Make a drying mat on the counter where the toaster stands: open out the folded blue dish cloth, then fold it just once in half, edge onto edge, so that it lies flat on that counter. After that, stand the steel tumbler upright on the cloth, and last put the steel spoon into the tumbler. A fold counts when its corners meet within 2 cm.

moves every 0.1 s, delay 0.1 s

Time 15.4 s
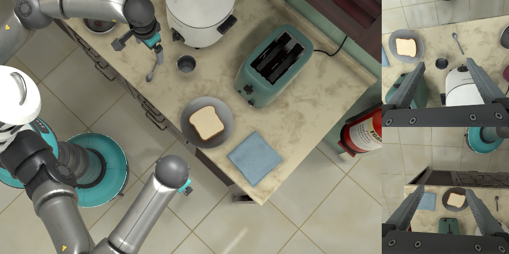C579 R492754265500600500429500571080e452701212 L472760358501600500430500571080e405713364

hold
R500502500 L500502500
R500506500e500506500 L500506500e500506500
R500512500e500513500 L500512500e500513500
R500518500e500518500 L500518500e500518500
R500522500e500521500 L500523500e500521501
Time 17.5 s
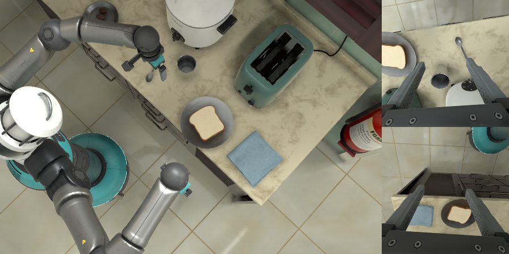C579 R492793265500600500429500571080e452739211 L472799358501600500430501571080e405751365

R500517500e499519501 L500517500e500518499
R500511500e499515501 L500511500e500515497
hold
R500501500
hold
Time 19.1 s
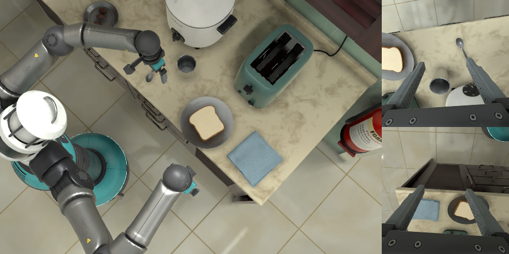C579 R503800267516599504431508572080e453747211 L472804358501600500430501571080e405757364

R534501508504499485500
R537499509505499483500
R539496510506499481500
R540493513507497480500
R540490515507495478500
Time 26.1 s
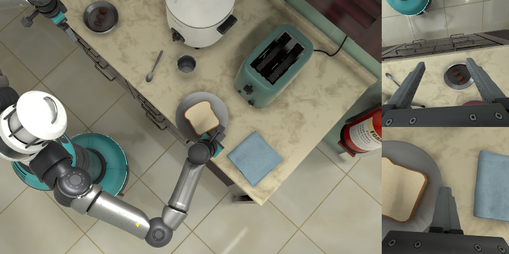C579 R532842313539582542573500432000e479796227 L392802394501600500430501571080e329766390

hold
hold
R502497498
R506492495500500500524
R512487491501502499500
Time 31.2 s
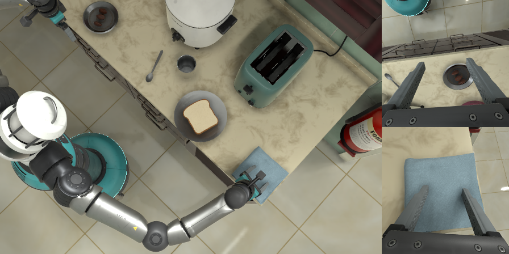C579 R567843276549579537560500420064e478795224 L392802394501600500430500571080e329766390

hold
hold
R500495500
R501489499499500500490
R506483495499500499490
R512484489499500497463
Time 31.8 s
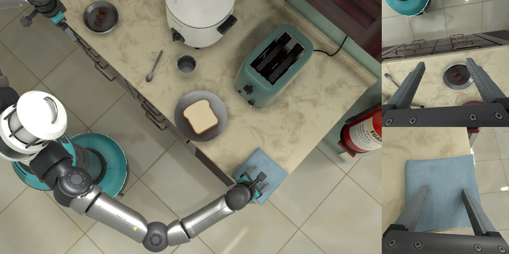C579 R568840275549579537560500420059e478794224 L393802394501600500430500571080e329766390

R519490483499500495500
R523497479499500494500
R521500481500500495500
R514501486500500496500
R507501493
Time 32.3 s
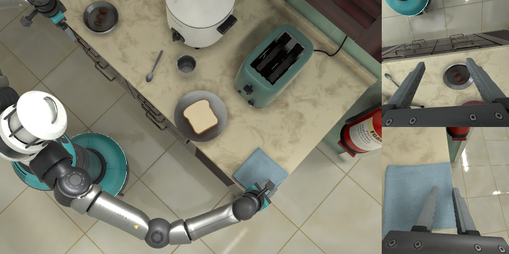C579 R578836266555575536560494420027e479795227 L393802394501600500430500571080e329766390

hold
hold
R500500500
hold
R501504501
R501508503
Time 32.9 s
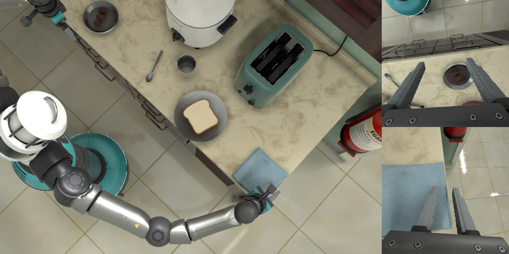C579 R579837265557574536560493420027e479795228 L393802394501600500429500571080e329766390

R502510505
R502508504
R501505502
R500502500500499500500
hold
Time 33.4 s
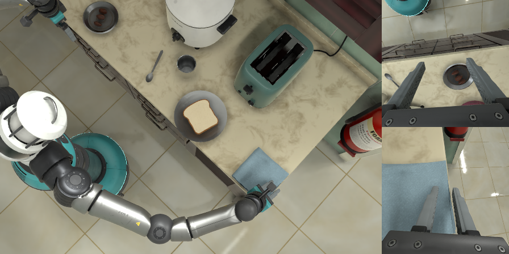C579 R580841266556574536560493420027e480797230 L393802394501600500430500571080e329766390

hold
hold
R500502500
R500504500
R500505500
R500505500
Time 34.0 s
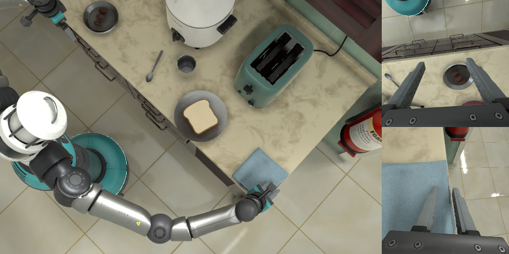C579 R580842266556574536560493421027e480797230 L393802394501600500430500571080e329766390

R500505500
R500500500
hold
hold
hold
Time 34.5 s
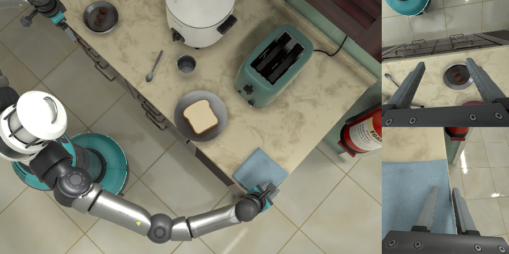C579 R580842266556574536560493421027e480798230 L393802394501600500430500571080e329766390

hold
hold
hold
hold
R500501500500500500473
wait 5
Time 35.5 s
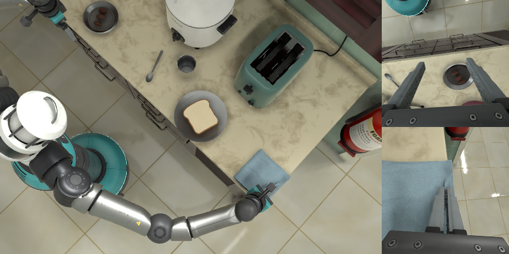C579 R580842266556574536560493421003e480798230 L393802394501600500430500571080e329766390

R500499500
R499495501
R498490502
R495482505
R491474510
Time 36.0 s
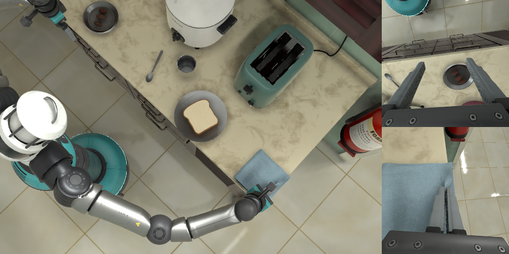C579 R579839267556574536560493421003e480797229 L393802394501600500429500571080e329766390

R486470513
R483472516
R484476516500500500500
R487482514
R492490508
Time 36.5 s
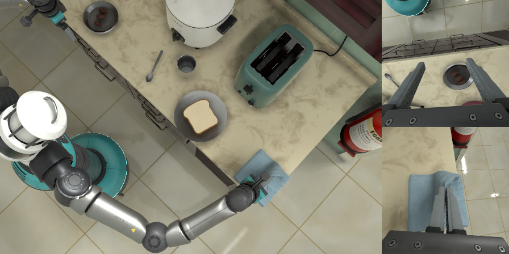C579 R570825275556574536560492421003e477791223 L393802394501600500429500571080e329766390

hold
hold
R500500500
hold
hold
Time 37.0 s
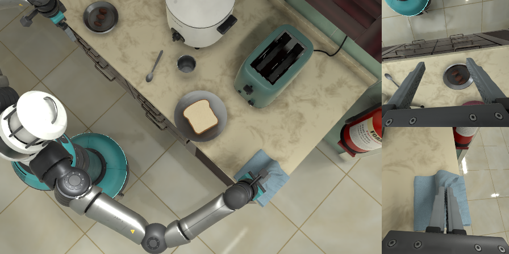C579 R570824276556574536560493421003e477791223 L393802394501600500430500571080e329766390

hold
R496496504500500501500
R491490510501499502500
R483482518502498503500
R477479524502497504500
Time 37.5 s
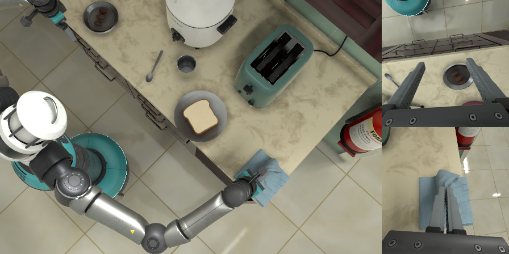C579 R566820280554575538562496421003e477790223 L393802394501600500429500571080e329766390

R471481529502496504500
R467488533501496504500
R464498534500496503500
R464508534499495502500
R467519532498495502500
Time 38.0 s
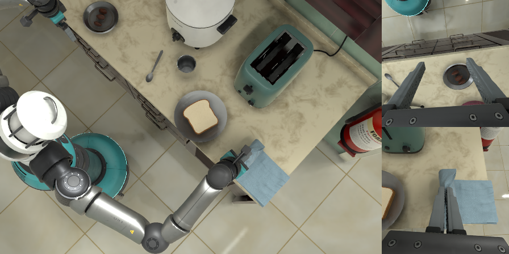C579 R548816297547578542567499426003e478790223 L393802394501600500429500571080e329766390

R471526529498495502500
R475534525499495502500
R480538521499496502500
R485537515499497502500
R488532511
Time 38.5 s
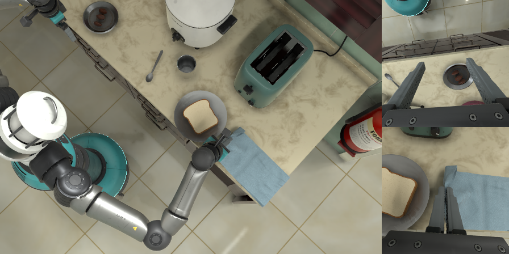C579 R536831309541581543572500431003e478794225 L393802394501600500430500571080e329766390

R492525507
R495519505500500500524
R497510502
R499503501
hold
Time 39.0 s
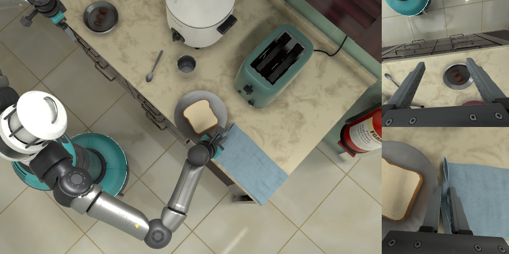C579 R533842312540581543573500431023e478797226 L393802394501600500429500571080e329766390

R500500500
hold
R500498499
R501492498500503500500
R501484497500507499500
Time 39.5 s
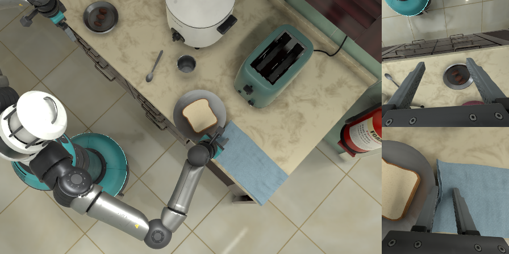C579 R533840311541581542572500430027e478797226 L393802394501600500429500571080e329766390

R501481494500511499500
R501482491500514500500
R502487489500517500500
R502493490500519499500
R502496489500519499500
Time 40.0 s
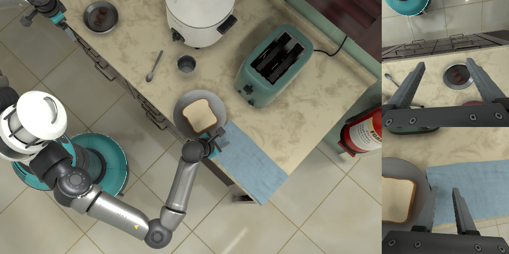C579 R533833307550581531553500415027e479795226 L393802394501600500429500571080e329766390

R502496488500519499500
R502496487500519499500e503500506
R501498488500519499500e504498508
R502499488500519499500e504503510
R502499488500519500500e504503510
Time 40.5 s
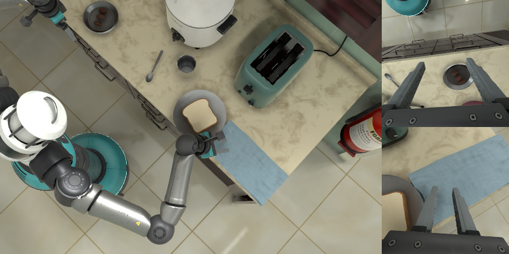C579 R534831300560580510517500401027e481796230 L393802394501600500430500571080e329766390

R502501487500519500500e504504511
R502501487499519499500
R502503487498519500500
R503503487498519500500
R503504487499519500500
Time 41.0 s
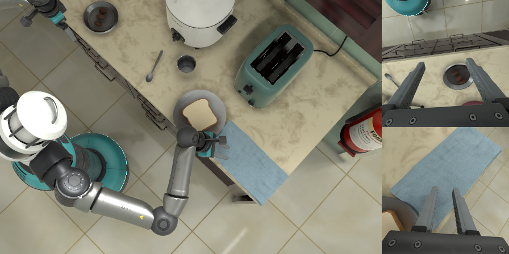C579 R536832293559580487481498402027e483799237 L393802394501600500430500571080e329766390

R503504487499519499500
R503504487498519499500e504498513
R503505487498518499500e504493511
R502505488499518500500e504493511
R502504488499517500500e503496510
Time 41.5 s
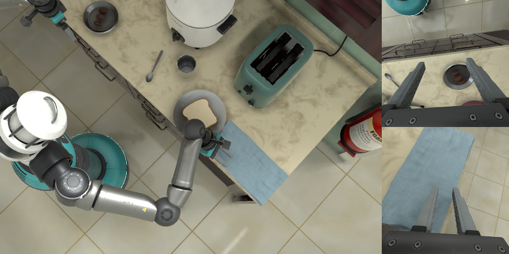C579 R537835286551579466448497414027e485798243 L393802394501600500430500571080e329766390

R502503491499513500500e503496510
R501502495499508500500e502495506
R500501497499504500500
hold
hold
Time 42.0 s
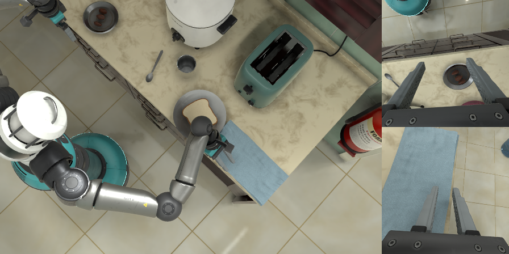C579 R538836283545578458437495423027e485796246 L393802394501600500430500571080e329766390

hold
R500505500501501500500
R499510498
R498513497501502499500e499499495
R498512498
R499507499
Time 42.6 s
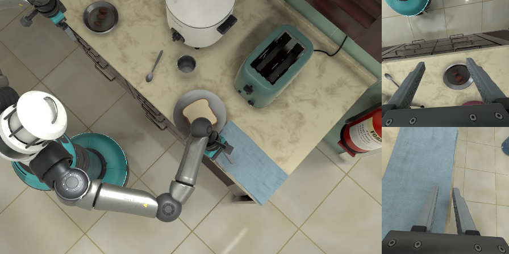C579 R537840282545579458435497424027e485796245 L393802394501600500430500571080e329766390

hold
hold
hold
R500501500
R500502500
R500504500
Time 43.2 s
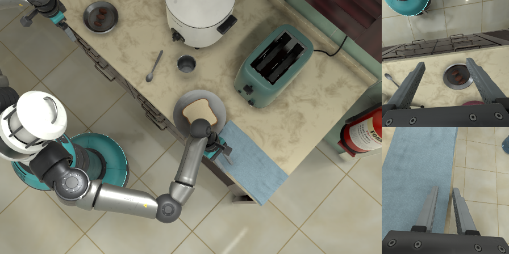C579 R537842282545579458435497424027e485797245 L393802394501600500430500571080e329766390

R500505500
R500505500
R500504500
R500504500
R500505500
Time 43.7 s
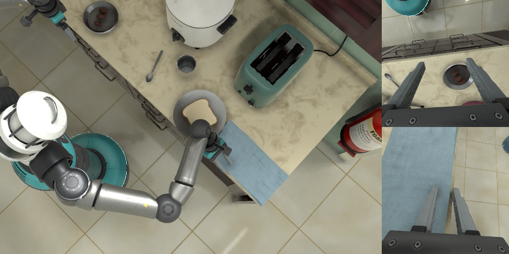C579 R537844282545579458435497424027e485798245 L392802394501600500429500571080e329766390

R500500500
hold
hold
hold
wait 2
R500500500500501500473
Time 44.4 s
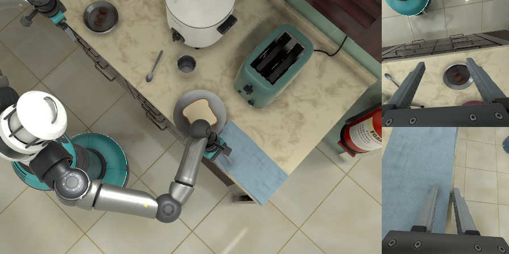C579 R537844282545579458435497424027e485797245 L393802394501600500429500571080e329766390

hold
R500500500500500500500
hold
hold
hold
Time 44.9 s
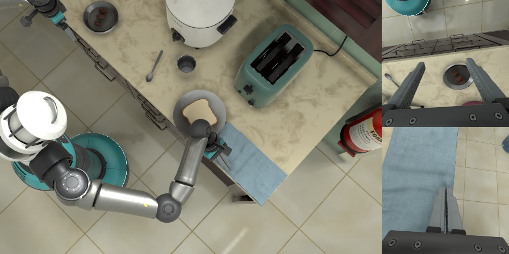C579 R537844282545579458434497425002e485798245 L393802394501600500430500571080e329766390

R501498500
R502492502
R504485505
R508477509
R511472512e504483514
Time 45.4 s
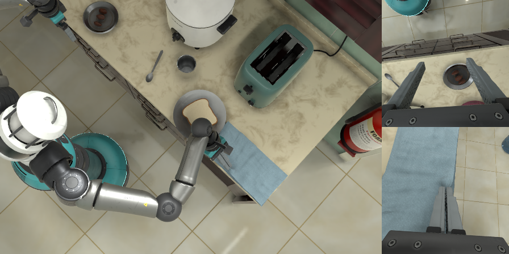C579 R538839284545579458435497424002e486796248 L393802394501600500430500571080e329766390

R512471513e504480516
R510476512e503482515
R506488506
hold
hold
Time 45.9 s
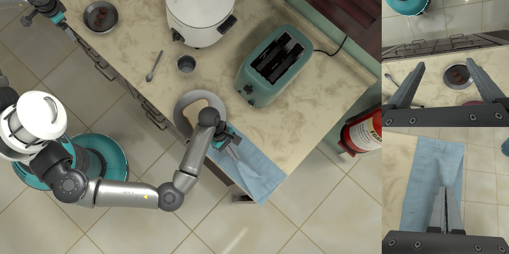C579 R543828289545579458435497424002e487789254 L393802394501600500430500571080e329766390

hold
hold
hold
hold
R503494504500498499500
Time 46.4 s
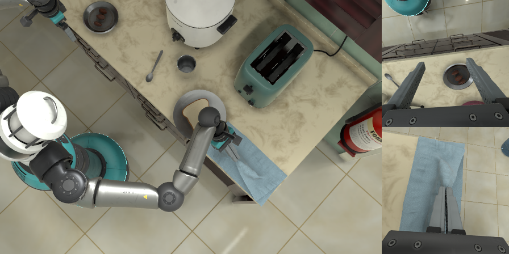C579 R543828289545579458435497424002e487789254 L393802394501600500430500571080e329766390

R507487508500494498500
R512478513500490497500
R516473517499486496500
R520473522499484495500
R522476525499483495500
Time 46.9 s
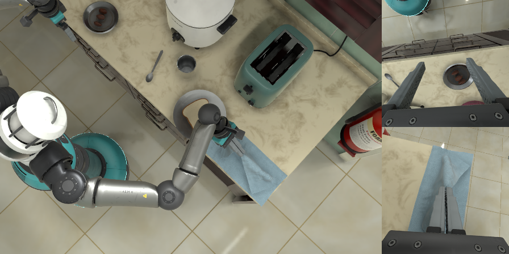C579 R548820294554576464446499416002e487786255 L393802394501600500429500571080e329766390

R524482526499483495500
R525488527498482495500
R526495527498482495500
R526500528499482495500
R527508530500482495500
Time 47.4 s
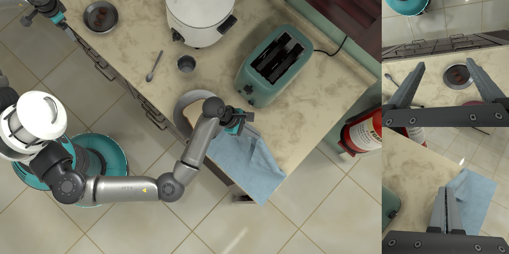C579 R562812309570570484478500402002e487783262 L393802394501600500430500571080e329766390

R528515531500482495500
R528522530500482495500
R525527528500483495500
R521531523501485495500
R517534519501487496500
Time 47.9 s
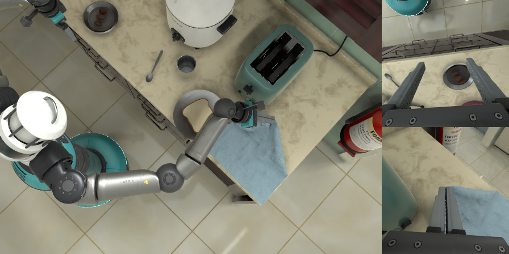C579 R575820324577563505507500400002e487788268 L393802394501600500430500571080e329766390

R513536514501488497500
R510536512500490498500
R508530508500492499500
R505522506501494499500
R502511502
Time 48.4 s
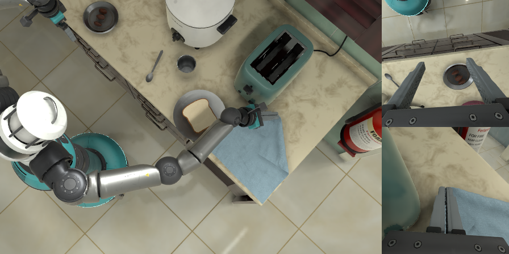C579 R583839332578559522527500404002e485798275 L393802394501600500429500571080e329766390

R501503501500499500500
hold
hold
hold
R500502499
R500504498500500500520
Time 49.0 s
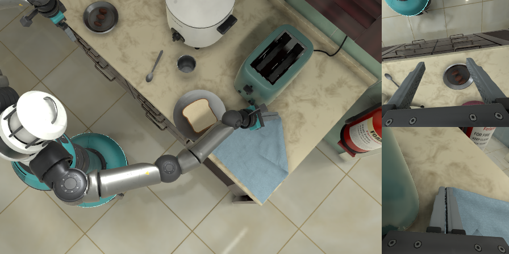C579 R583841332578559523529500404002e485798276 L393802394501600500429500571080e329766390

hold
hold
hold
R499499500
R497492498500501501500
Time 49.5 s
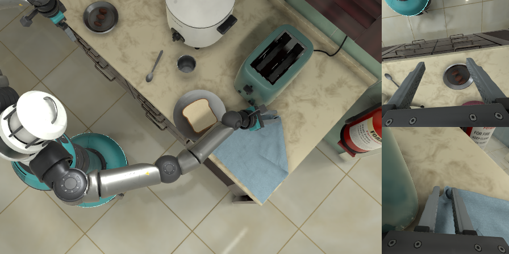C579 R583842332578559523529500404022e485798275 L393802394501600500430500571080e329766390

R495484494500503502505
R492484487499506503500
R489489479498510505500
R486496472497513506500
R486500469497513507500
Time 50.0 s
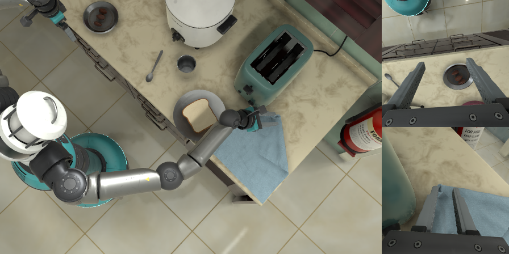C579 R579836325576564514518500402027e486794267 L393802394501600500430500571080e329766390

R488502474497511506500
R492502483498508504500
R496501492
R499500497
hold
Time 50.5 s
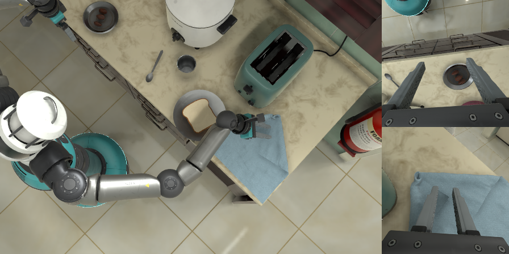C579 R574836315572569500504497400027e487794264 L393802394501600500430500571080e329766390

hold
hold
R500500500500501500500
R500501501
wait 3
R500502500500502500500
